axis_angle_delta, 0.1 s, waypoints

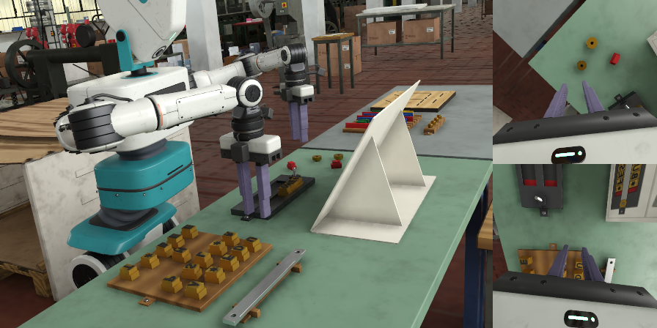R 465 -202 64, 0 0 -100, 97 -25 0, 33. L 381 354 73, 0 0 -100, 76 -66 -1, 38. Camera 908 -1158 496, -41 86 -30, 91 40 -10

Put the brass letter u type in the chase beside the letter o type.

right position: 0.6 -5.9 -0.7; rotation: -0.26 -0.08 -0.96 1.9
left position: 0.0 0.0 0.0; rotation: 0.95 0.02 -0.31 0.1
